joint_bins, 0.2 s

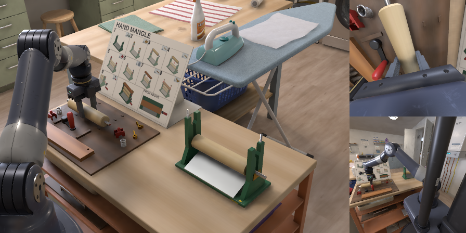R joints -42 63 50 0 67 -49, 516 406 42, 0 0 -100, 100 1 0, 43. Torso joints 525. Base. Camera -169 -763 860, 58 60 -55, 70 -71 -4

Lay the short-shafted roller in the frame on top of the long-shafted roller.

131 116 129 128 139 125 77 128 128 128 128
